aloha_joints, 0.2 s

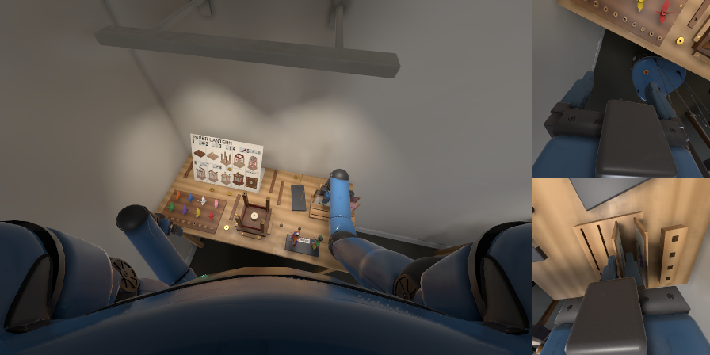R joints 13 16 67 0 -84 -91, 517 -318 86, 0 0 -100, 98 -22 0, 18. L joints 40 -13 131 0 -112 -40, 292 396 254, 9 8 -99, 0 -100 -8, 94. Torso joints 839. Base. Camera 99 0 965, 54 0 -84, 0 -100 0
[0.702, -0.221, 2.295, -0.003, -1.957, -0.705, 1.00, 0.232, 0.286, 1.178, 0.001, -1.467, -1.580, 0.19, 0.839, 0.000, 0.000, 0.000]

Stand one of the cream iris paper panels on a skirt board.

[0.703, -0.222, 2.295, -0.002, -1.957, -0.706, 1.00, 0.231, 0.302, 1.081, 0.001, -1.382, -1.580, 0.19, 0.839, 0.000, 0.000, 0.000]
